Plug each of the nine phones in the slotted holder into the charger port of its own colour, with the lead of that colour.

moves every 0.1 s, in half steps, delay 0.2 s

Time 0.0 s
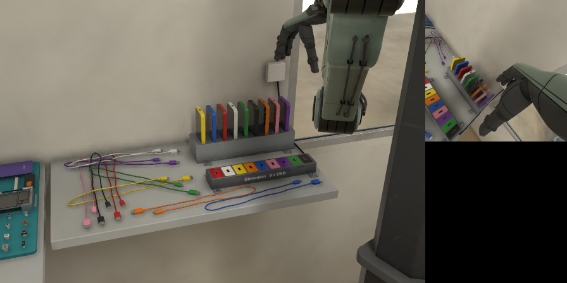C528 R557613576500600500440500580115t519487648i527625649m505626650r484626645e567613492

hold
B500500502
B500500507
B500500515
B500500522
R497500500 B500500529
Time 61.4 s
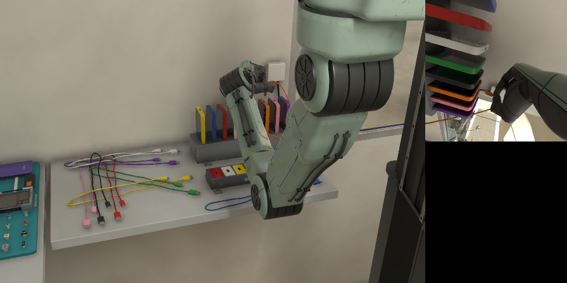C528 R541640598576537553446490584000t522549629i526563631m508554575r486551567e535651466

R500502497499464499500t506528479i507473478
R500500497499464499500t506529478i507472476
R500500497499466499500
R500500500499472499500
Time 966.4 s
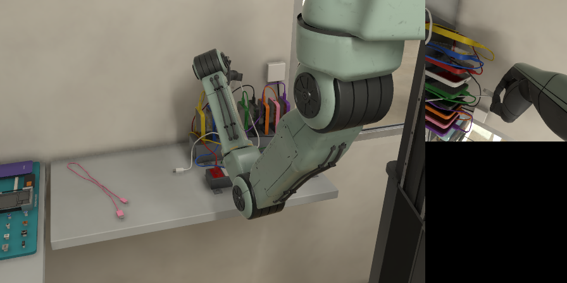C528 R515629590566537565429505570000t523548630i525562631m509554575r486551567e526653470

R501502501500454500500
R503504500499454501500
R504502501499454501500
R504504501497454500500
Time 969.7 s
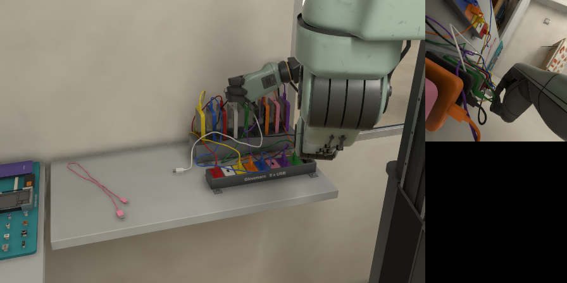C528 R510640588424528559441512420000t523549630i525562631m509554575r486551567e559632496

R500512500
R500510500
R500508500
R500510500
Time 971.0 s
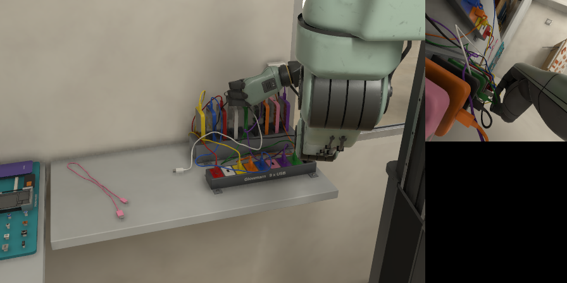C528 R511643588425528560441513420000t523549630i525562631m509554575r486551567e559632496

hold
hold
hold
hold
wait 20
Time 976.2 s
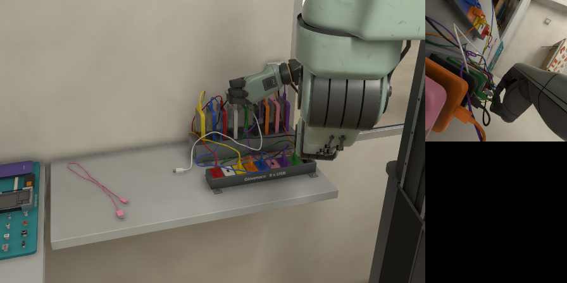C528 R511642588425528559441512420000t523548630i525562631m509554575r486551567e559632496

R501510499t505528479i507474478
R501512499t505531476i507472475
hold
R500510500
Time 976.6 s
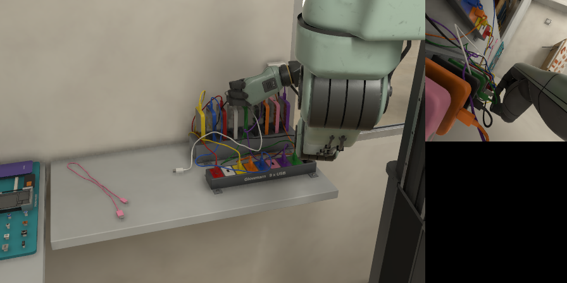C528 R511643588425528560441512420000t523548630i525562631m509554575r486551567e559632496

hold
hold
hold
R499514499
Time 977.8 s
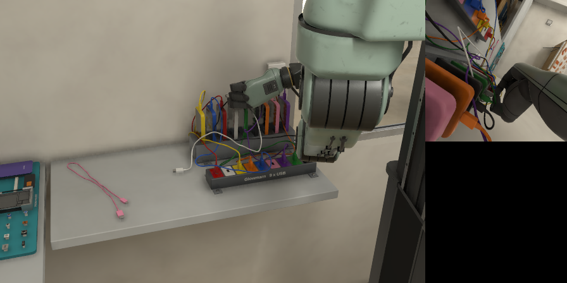C528 R512644588425528560441513420000t523549630i525562631m509554575r486551567e559633495

R496522502504500496500
R496524502505500494500
R495526503507500495500
hold
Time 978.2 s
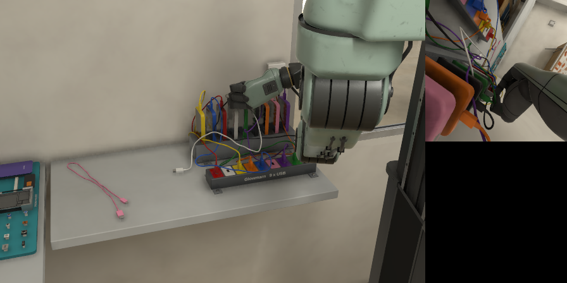C528 R512645588426528561442517421000t523549630i525562631m509554575r486551567e559633495

hold
hold
R499512501499500501500t504527479i506476479m500499501r500500501
R500502500500500500500t501511490i502492490m500500502r500498505
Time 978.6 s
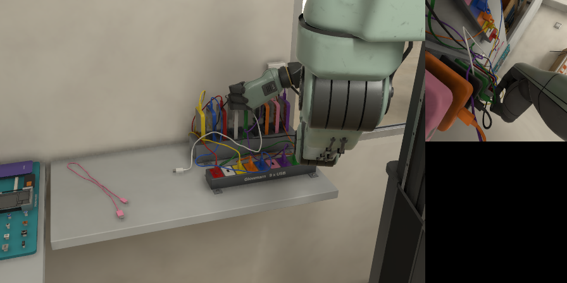C528 R512645588426527562442522422000t523549630i525562631m509554575r486551567e559634494

R499498499t500491499i499512498m500497508r500497509
R500500497t499482500i497520500m499501510r500500508
R502502494t496479501i492522501m499500507r500499507
R505494494t498482501i496513501m499500507r500499505
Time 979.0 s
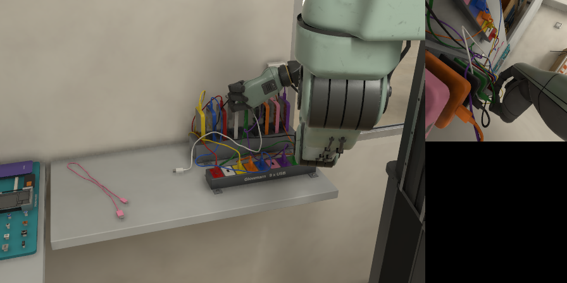C528 R512644588427527562442522422000t525548628i530564629m509553578r486549572e559635494

R506488490501500501500t499494500i498503500m500499505
R509486484t500501500r500500501
R513482477t501504500i500498500
R515474474
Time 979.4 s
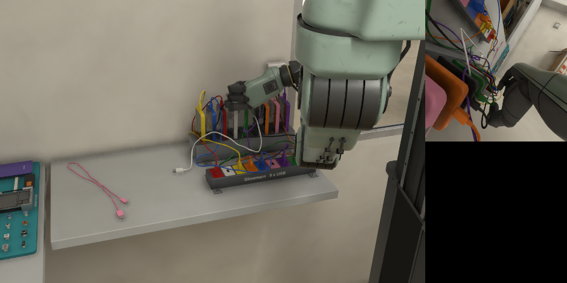C528 R513643586426527562442522422023t521526629i523584630m508552588r486548580e559636492

R514468469496502502500
R511464467493508502500
R505460464489514503500
R498456463482520505500
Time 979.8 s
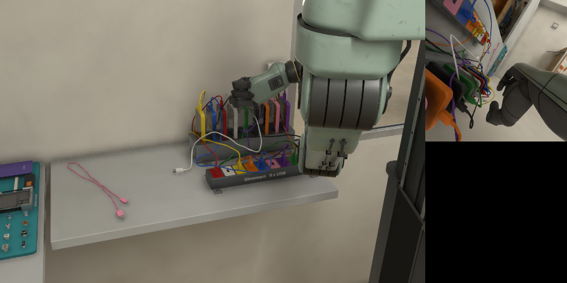C528 R516637581427527563441521422018t522530629i523582630m508553590r486549580e560639489

R487460464474526509500
R477464466469534510500
R467472471465540512500
R459480471461544514500
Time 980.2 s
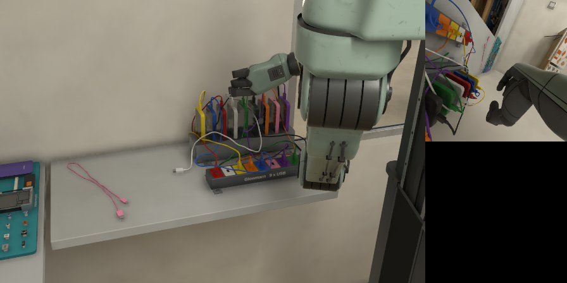C528 R516628573437534569428508431018t522530629i523582630m508553590r486549580e560645483

R454488473458544514500
R452496476458544514500
R449502479460546512500
R448506478460546512500
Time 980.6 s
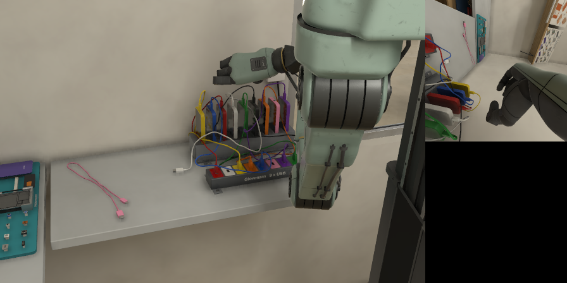C528 R508624567457551574410484459018t522530629i523582630m508553590r486549580e554652475

R449512479460546512500
R451516483460546512500
R454522486460546512500
R457528488460546512500
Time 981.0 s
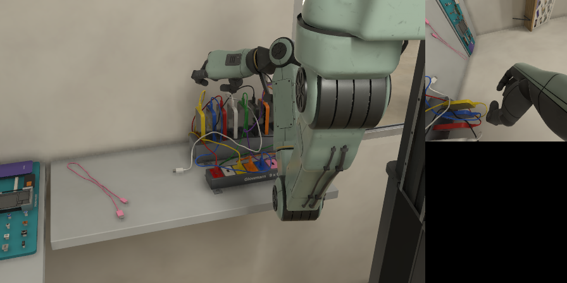C528 R498627562477571567405469501018t522530629i523582630m508553590r486549580e544656470

R458536493460546512500
R461540495460546512500
R464542495460546512500
R466544496460546512500
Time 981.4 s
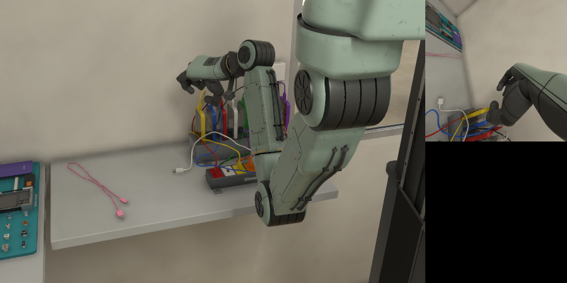C528 R488634558490588547416468544018t522530629i523582630m508553590r486549580e535656468

R466548496461544511500
R466548496464542511500
R470546498468538509500
R476548497472530507500
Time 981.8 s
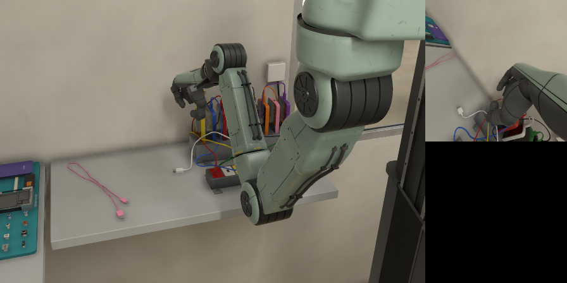C528 R481644556494598519441481578018t522530629i523582630m508553590r486549580e528655468

R480552498478524507500
R484554499485518505500
R490554502493510502500
R495556503497504500500
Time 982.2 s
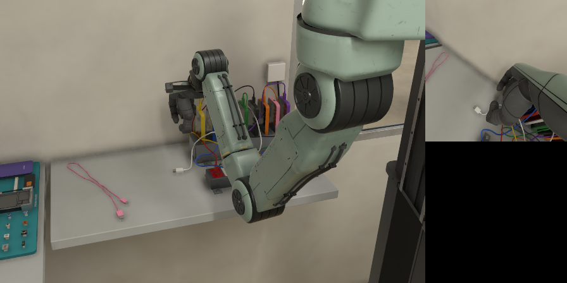C528 R475656555490599499463497593018t522530629i523582630m508553590r486549580e524654468

R496556502
R497556503
R499554501
R499548501501500501500
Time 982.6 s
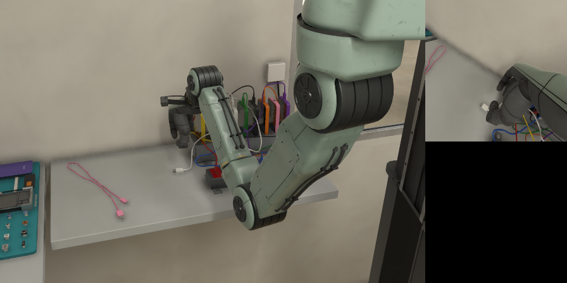C528 R473668556489599496468501595018t522530629i523582630m508553590r486549580e525656465

R497540500
R499530501
R499520501
R499512501
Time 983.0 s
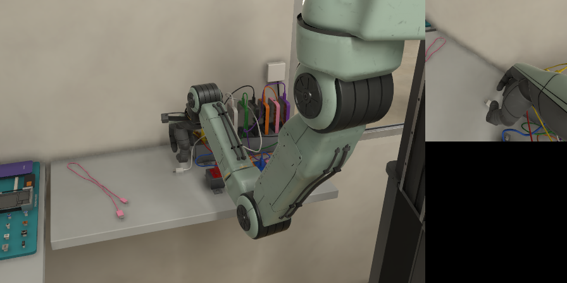C528 R473679556488599496468500595018t522530629i523582630m508553590r486549580e527659461

R500506500
hold
hold
hold
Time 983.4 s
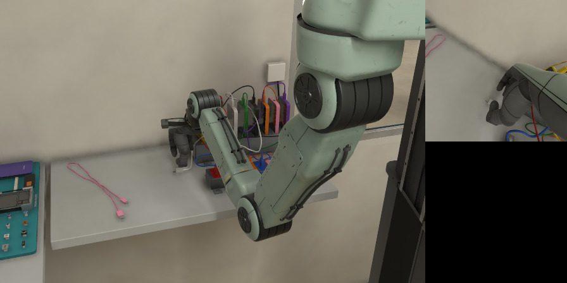C528 R472682557488599496468500595018t522530629i523582630m508553590r486549580e527659460

R501500499500504500500t500501500i500498500
R505502497503512500500t500500499i500498499
R511506494504522498500t500507497i501491497m500500497r500500498
R514508491505528497500t500501500i500499500m500499500r500500501
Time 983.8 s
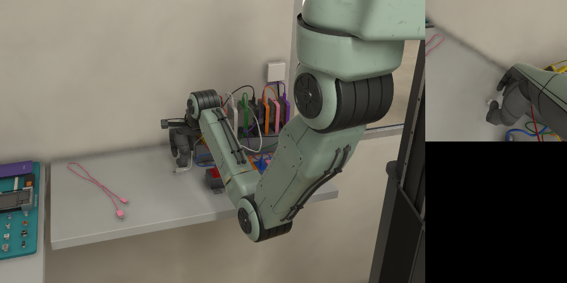C528 R473682556488599497470500595017t522531629i523581630m508553590r486549580e527659460

R515510489505532497500t500504499i500497499m500500499r500500499
R516512491505532497500t500498502i499504502m500500502r500500501
R518514495504524498500t500499501
R515518498501514499500m500500501
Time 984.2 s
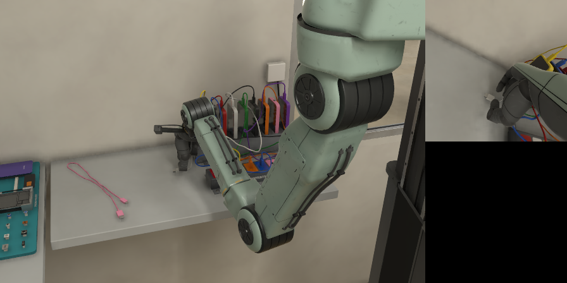C528 R476684555490599503492496600011t522534628i523578629m508552589r486549579e527662454

R513516501501506499500
R510512501
hold
hold
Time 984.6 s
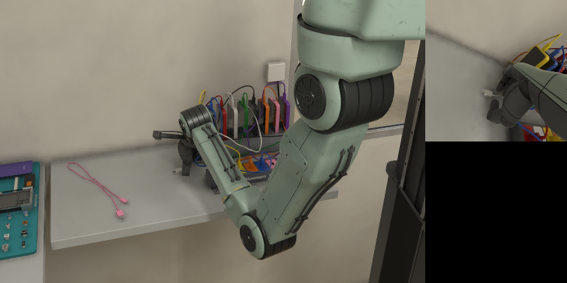C528 R479688554491599506501494600014t522533629i523580631m508552590r486549580e528663451

hold
R500504503501502499500
R500508503501504499500
R501514501501504499500
R501518501503504497500
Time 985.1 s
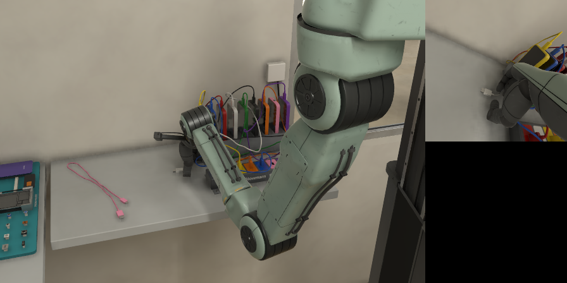C528 R480689555492599506502494600014t522533629i523580631m508552590r486549580e528663451

R500516500
R500510500
R500506500
hold
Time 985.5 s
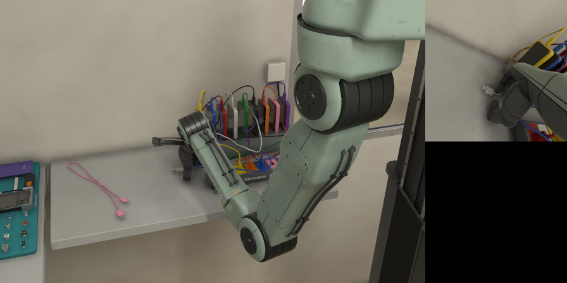C528 R480692555493599508504493600014t522533629i523580631m508552590r486549580e528664450

hold
Rt500503501i500496500
Rt500505501i501495500
Ri501495500
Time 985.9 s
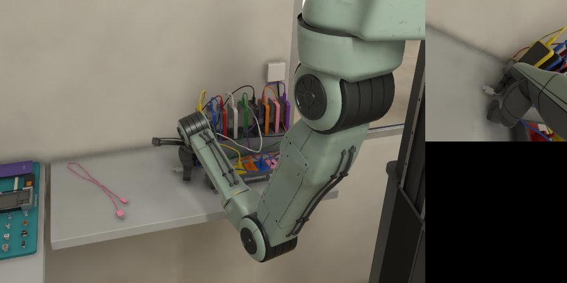C528 R480692555493599508504493600014t522533628i523580631m508552590r486549580e528664450

Ri501495500
Rt500501500i500495500
Ri500495500
Rt500501500i500495500
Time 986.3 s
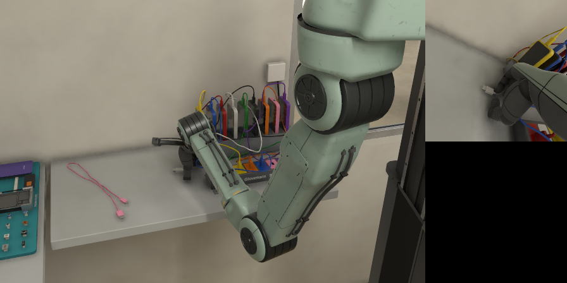C528 R480692555493599508504493600006t522538628i524574631m508552590r486549580e528664450

Rt500502501i501495500
Rt500503501i501495500
Rt500503501i501495500
Rt500504501i500495500
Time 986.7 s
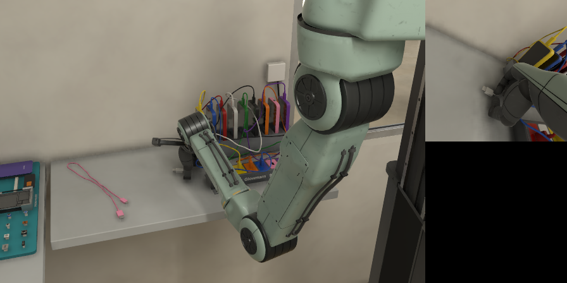C528 R480692555493599508504493600001t522540628i525568631m508552590r486549580e528664450

Rt500504500i500495499
Rt500504501i501495499
Rt500504500i501496499
Rt500504500
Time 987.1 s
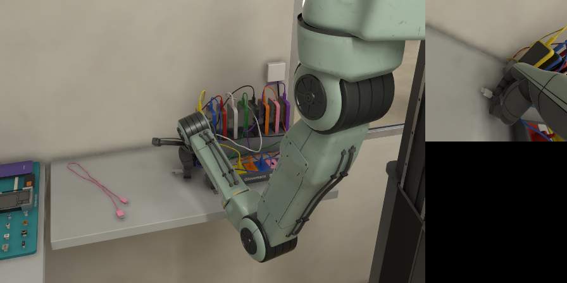C528 R480692555493599508504493600000t522544628i525562631m508552590r486549580e528664450

Rt500504500
Rt500505500i500499499
Rt501510495i502489493m500500498r500500499
Rt503521486i505479484m500500496r500500496
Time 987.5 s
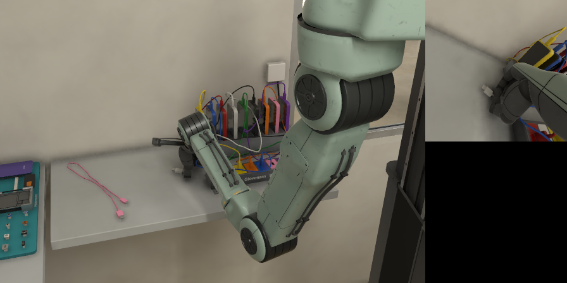C528 R480692555493599508504492600000t523546629i526562631m508552590r486549580e528664450

Rt505529478i507472475
Rt505529479m500500496r500500496
Rm500500496r500500497
Ri507473476m500500496r500500497
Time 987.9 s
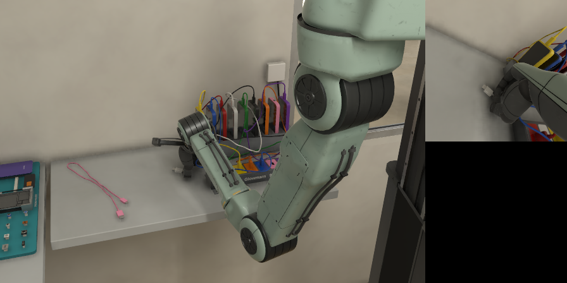C528 R480692555493599508504492600000t523548628i525561631m508552586r486549576e528664450

Rm500500496r500501497
Rm500500496r500501497
Rm500500496r500501497
Rm500500497r500501497
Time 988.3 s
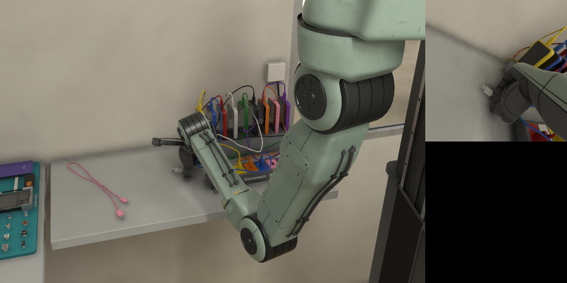C528 R480692555493599508504492600000t523548629i525561631m508552581r486549572e528664450

Rm500501497r500501497
Rr500501498
Rm500501498r500501498
Rr500501499
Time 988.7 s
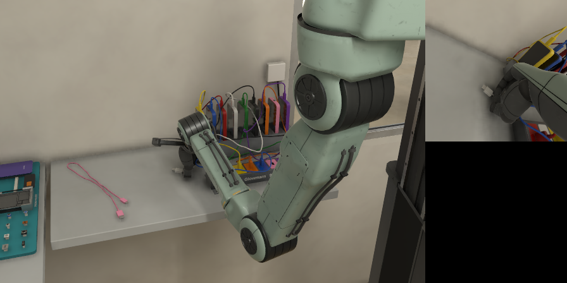C528 R480692555493599508504492600000t523548629i525561631m508553577r486551568e528664450

hold
R499500499
R499492499
R500480500
R500470500
R500474500
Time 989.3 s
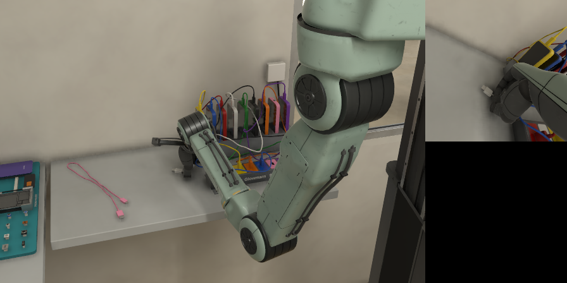C528 R480691555493599508504493600000t523548629i525561631m508554575r486552567e528664450

R500486500
hold
hold
R499486499501498493500
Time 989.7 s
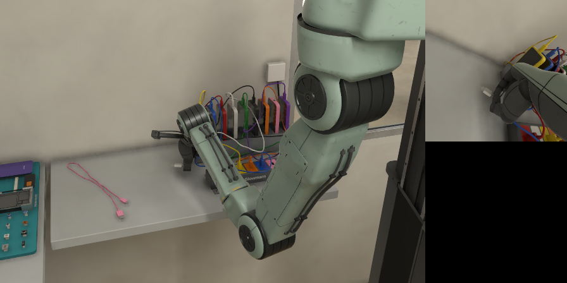C528 R480686555493599508504492600000t523548629i525561631m508554575r486552567e527663451

R497468495505494483500
R498446490508490470500
R503428484510488458500
R511412478515484447500
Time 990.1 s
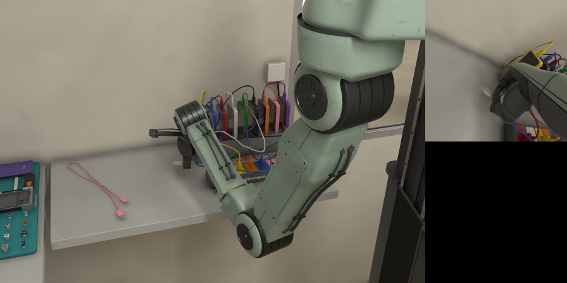C528 R480683555499600509502491600000t523548629i525561631m508554575r486552567e526662452

R524404473516480437500
R547418472517478432500
R568442472519478431500
R582480474517480430500
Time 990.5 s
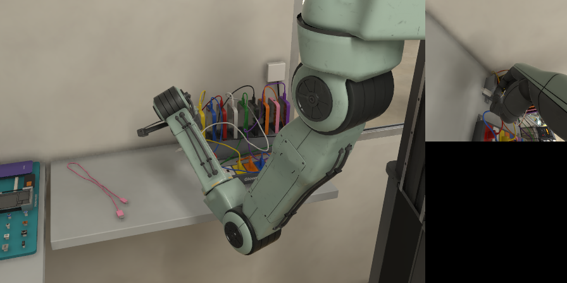C528 R484664551535591522484483597000t523548629i525561631m508554575r486552567e519660452

R587514478517482432500
R576540484516482442500
R560554489511486454500
R539552492507492471500
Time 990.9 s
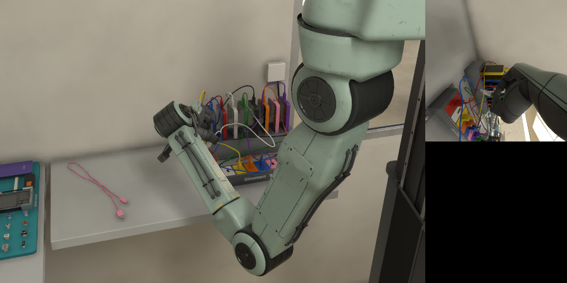C528 R502657546569559541460484590000t523548629i525561631m508554575r486552567e527666440

R520544496503496484500
R507530498502498491500
R501516501
R500506500
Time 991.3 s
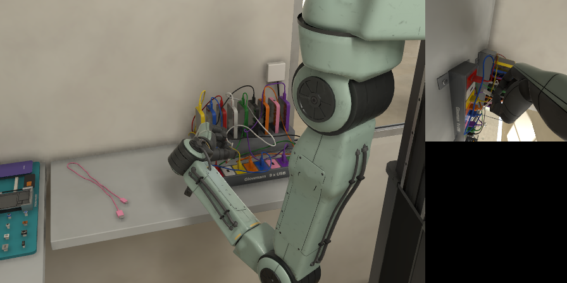C528 R512667545578539549450490586000t523548628i525561631m508554575r486552567e537670429

hold
hold
hold
hold
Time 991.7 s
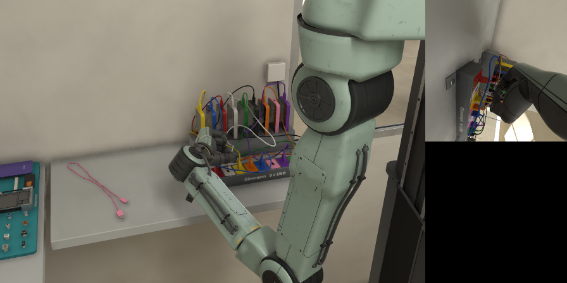C528 R512669545578537550450490586000t523548628i525561631m508554575r486552567e537670428

hold
hold
hold
hold
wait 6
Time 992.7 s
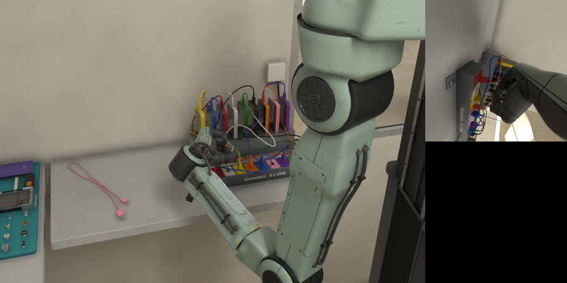C528 R512669545578537550450490586000t523548628i525561631m508554575r486552567e537670428

hold
hold
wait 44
R500500500500494500500
R500500500501488499500
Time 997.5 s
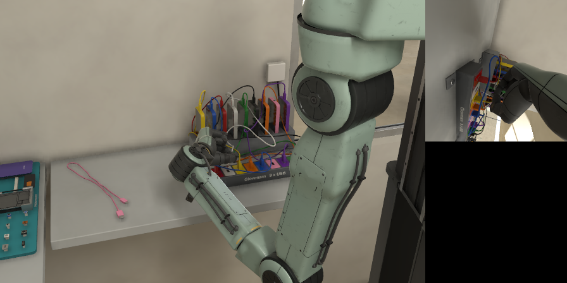C528 R512669545578537550450490586000t523548628i525561631m508554575r486552567e537670428

R500500500503480497500
R499500499503470497500
R500502497501464496500
R500502497501464496500
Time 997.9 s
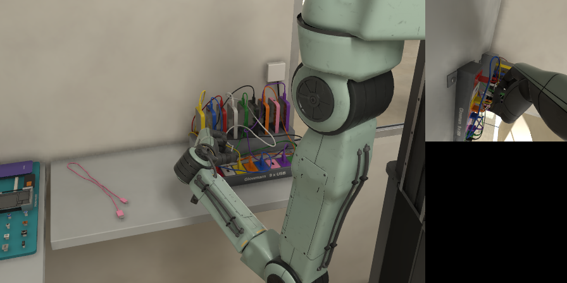C528 R512669545574536557442490581000t523548628i525561631m508554575r486552567e540671425

R500502497503462497500
R500502497503462497500
R500500497503468497500
R500500500503472497500
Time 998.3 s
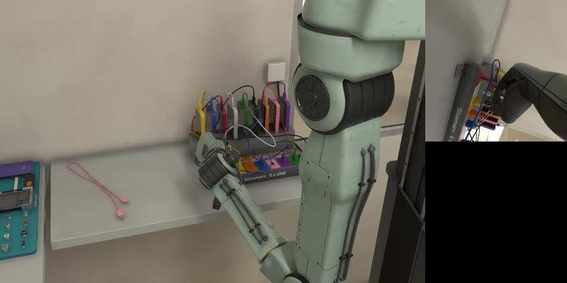C528 R511669545556533576422492562000t523548628i525561631m508554575r486552567e548672415

R500500500503474497500
R501500499503476497500
R500502497501478499500
R499502499500478497500
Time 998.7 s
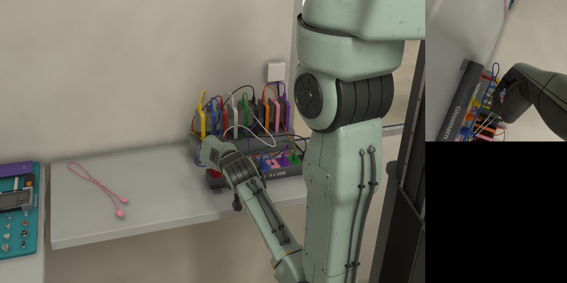C528 R510669546539530587410493542000t523548628i525561631m508554575r486552567e551671409

R500502500500478497500
R500502500501478499500
R499502499501478499500
R499500499501480499500
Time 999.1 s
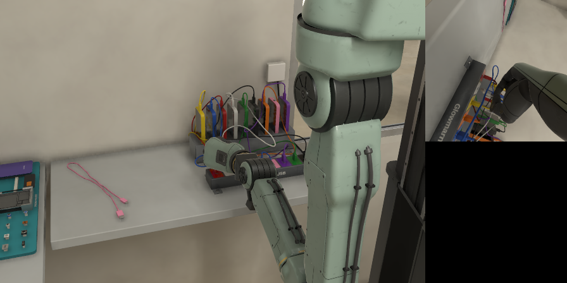C528 R509669546524529593404494527000t523548628i525561631m508554575r486552567e551671407

R500498500501484499500
R500500500501490499500
hold
hold
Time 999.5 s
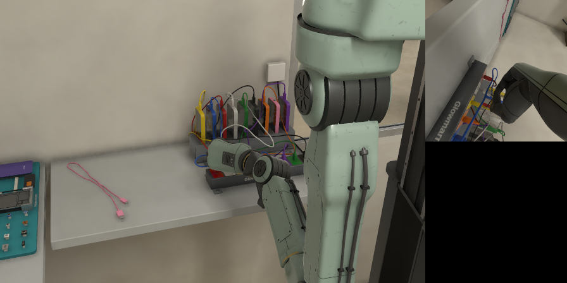C528 R509669545510528596401495512000t522548628i525561631m508554575r486552567e549671407

hold
hold
hold
hold
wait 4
